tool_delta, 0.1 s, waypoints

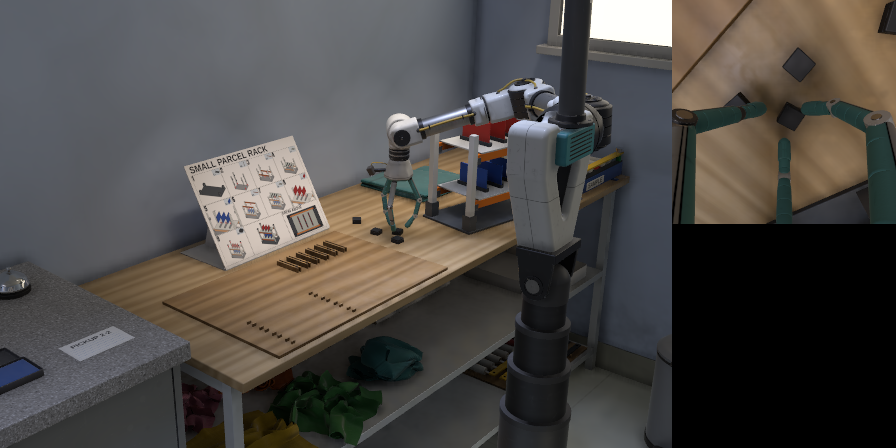R 178 911 2388, 0 100 0, 40 0 91, 45, tips 0 -29 199, 25 14 199, -25 15 199. Base. Camera 945, 0 36 93, 100 0 0

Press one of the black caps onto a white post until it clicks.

R500501506500500500499t500500500i499500500m500500500 B500500500
